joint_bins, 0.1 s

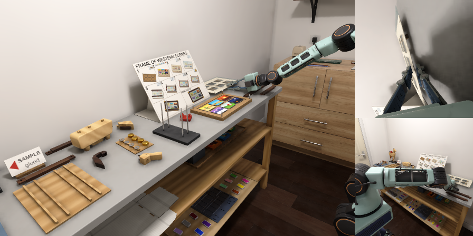R joints 40 93 47 62 -32 -24 60, 867 -165 24, 95 1 -32, -32 0 -95, 16. Torso joints 384. Base. Camera 126 1099 477, 63 -65 -41, -74 -67 -6

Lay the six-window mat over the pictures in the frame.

128 129 129 127 126 128 128 30 128 128 128 128
